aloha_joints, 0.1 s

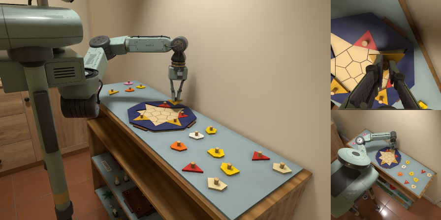R joints -64 110 78 107 -113 -95 -107, 675 51 84, -1 0 -100, 87 -49 -1, 11. Torso joints 599. Base. Camera 71 -745 457, 52 75 -41, 84 -55 5
[-1.115, 1.925, 1.370, 1.867, -1.972, -1.653, -1.860, 0.09, 0.599, 0.000, 0.000, 0.000]

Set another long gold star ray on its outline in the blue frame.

[-1.074, 1.910, 1.391, 1.848, -1.949, -1.647, -1.945, 0.00, 0.599, 0.000, 0.000, 0.000]
